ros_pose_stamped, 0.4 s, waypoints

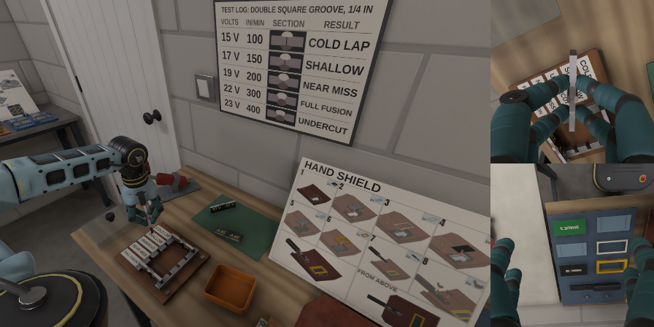R 274 -385 1116, 0 0 -100, 0 100 0, 112, tips 19 -66 131, 19 66 131, -19 66 131, -19 -66 131. L 308 584 913, 2 6 -100, 94 -35 -1, 1, tips 18 9 130, 19 -8 131, -19 -9 131, -19 9 131. Base. Head 40 33. Camera 119 58 1409, 64 54 -55, 64 -77 0
right_pose: {position: {x: 0.2744, y: -0.3854, z: 1.1160}, orientation: {x: 0.000, y: -1.000, z: 0.001, w: 0.001}}
right_gripper: {position: 0.1117}
right_thumb: {thumb_x: 0.0186, thumb_y: -0.0658, thumb_z: 0.1312}
right_index: {index_x: 0.0186, index_y: 0.0657, index_z: 0.1312}
right_middle: {middle_x: -0.0186, middle_y: 0.0657, middle_z: 0.1312}
right_ring: {ring_x: -0.0186, ring_y: -0.0657, ring_z: 0.1312}
left_pose: {position: {x: 0.3077, y: 0.5839, z: 0.9130}, orientation: {x: -0.820, y: -0.572, z: -0.024, w: 0.021}}
left_gripper: {position: 0.0011}
left_thumb: {thumb_x: 0.0184, thumb_y: 0.0090, thumb_z: 0.1303}
left_index: {index_x: 0.0186, index_y: -0.0083, index_z: 0.1305}
left_middle: {middle_x: -0.0186, middle_y: -0.0085, middle_z: 0.1309}
left_ring: {ring_x: -0.0186, ring_y: 0.0086, ring_z: 0.1312}
base: {forward: 0.0000, left: 0.0000, turn_left: 0.000}
head: {pan: 0.697, tilt: 0.576}

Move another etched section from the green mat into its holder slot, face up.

right_pose: {position: {x: 0.2746, y: -0.3858, z: 1.1157}, orientation: {x: 0.000, y: -1.000, z: 0.000, w: 0.001}}
left_pose: {position: {x: 0.3129, y: 0.4793, z: 0.8968}, orientation: {x: -0.682, y: -0.730, z: -0.037, w: 0.040}}
left_gripper: {position: 0.0005}
left_thumb: {thumb_x: 0.0184, thumb_y: -0.0001, thumb_z: 0.1262}
left_index: {index_x: 0.0186, index_y: 0.0066, index_z: 0.1232}
left_middle: {middle_x: -0.0186, middle_y: 0.0075, middle_z: 0.1225}
left_ring: {ring_x: -0.0186, ring_y: -0.0085, ring_z: 0.1227}
